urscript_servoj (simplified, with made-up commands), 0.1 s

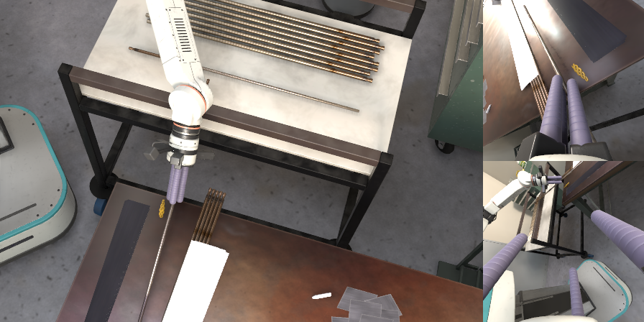R joints 118 83 48 141 127 28 -63, 415 -82 994, 17 89 -43, 97 -22 -8, 116. L joints 88 87 70 97 120 38 -99, 620 457 845, 55 -48 -68, -83 -43 -37, 11. Torso joints 714. Camera 1229 244 2278, -39 25 -89, 47 88 4
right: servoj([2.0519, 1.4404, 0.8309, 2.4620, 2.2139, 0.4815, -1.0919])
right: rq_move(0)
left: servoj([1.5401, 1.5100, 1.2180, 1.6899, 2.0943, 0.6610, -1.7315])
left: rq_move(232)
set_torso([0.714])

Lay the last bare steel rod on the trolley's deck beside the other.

right: servoj([2.0522, 1.4411, 0.8307, 2.4628, 2.2129, 0.4817, -1.0916])
left: servoj([1.5445, 1.5187, 1.2225, 1.6933, 2.1082, 0.6678, -1.7447])
left: rq_move(255)
